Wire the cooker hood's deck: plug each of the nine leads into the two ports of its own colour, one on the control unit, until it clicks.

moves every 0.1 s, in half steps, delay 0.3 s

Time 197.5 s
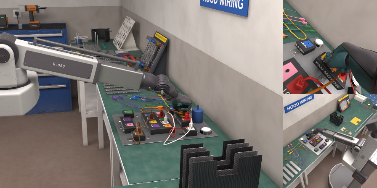C520 R548665639507598516584485552000t536565602i518532574m505530575r492526573l481529565e500613607

Rr500499497
Rm500499506r500499497
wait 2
R496510498r500499497
R496494498
R498476498m499499504r499499497
R498460498m499499503r499499496
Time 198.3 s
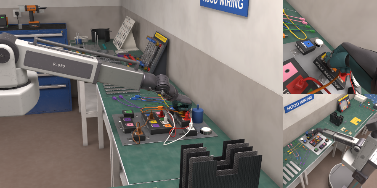C520 R548665639507599516584486552000t536565602i518532574m506529576r492526571l481529564e501612607

R498444498m500499499
R500438498m500500496r500500498
R502440498m501500495r500501499
R502450498m500501495r500501500
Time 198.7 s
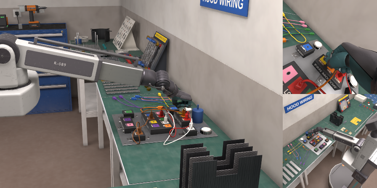C520 R548657639506598517585486552000t536565602i518532574m505528581r491525569l481528564e500606607

R500472498
hold
R502500500
Rt499500499
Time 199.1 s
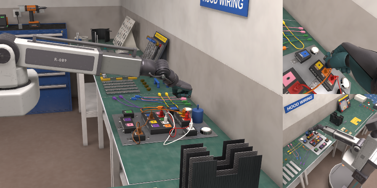C520 R548647639506598517585486551000t536565602i518532574m505529575r492526569l481528564e499597606

hold
Ri500501500
Rt499499500i501501501
Rt499493506i501502514m501500501
Rt495474517i502517537m501502504r500501501
Rt492450521i501548546m501504508r500502504l501501502
